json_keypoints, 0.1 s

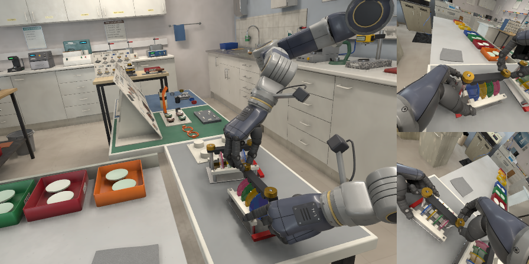R 479 -122 962, 0 1 -100, 98 21 0, 15, tips 9 32 123, 23 62 124, 6 61 124, -10 42 56, -22 42 51. L 476 -6 897, 2 -76 -65, -100 -2 -1, 61, tips 16 4 125, 17 -99 126, 6 -45 63, -11 -43 56, -22 -42 51. Base. Camera 712 428 1274, -21 -91 -35, -96 25 -8
{"right": {"points": [479.4, -122.5, 1081.6, 462.1, -125.3, 961.7, 496.0, -118.0, 961.6], "thumb": [8.8, 31.6, 122.9], "index": [23.1, 61.6, 124.4], "middle": [5.8, 61.0, 124.0], "ring": [-10.3, 42.2, 55.8], "little": [-22.0, 42.0, 50.6]}, "left": {"points": [473.2, 85.7, 974.5, 435.1, -6.7, 896.7, 516.0, -5.2, 897.4], "thumb": [16.3, 3.8, 124.8], "index": [16.8, -98.8, 126.0], "middle": [6.0, -45.4, 62.6], "ring": [-10.5, -42.9, 56.0], "little": [-22.2, -41.6, 50.5]}, "base": [0.0, 0.0, 0.000]}

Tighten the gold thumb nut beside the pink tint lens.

{"right": {"points": [481.1, -122.0, 1082.0, 471.1, -122.9, 962.0, 490.8, -119.2, 962.0], "thumb": [19.6, 59.3, 112.1], "index": [21.2, 50.0, 120.3], "middle": [5.8, 50.1, 118.0], "ring": [-10.6, 42.4, 55.7], "little": [-21.6, 42.0, 50.5]}, "left": {"points": [473.3, 85.0, 973.3, 441.3, -6.9, 895.8, 507.2, -6.4, 896.0], "thumb": [15.8, -29.3, 124.8], "index": [17.5, -62.5, 126.9], "middle": [6.1, -45.5, 62.6], "ring": [-10.7, -43.1, 56.0], "little": [-21.9, -41.7, 50.4]}, "base": [0.0, -0.2, 0.000]}
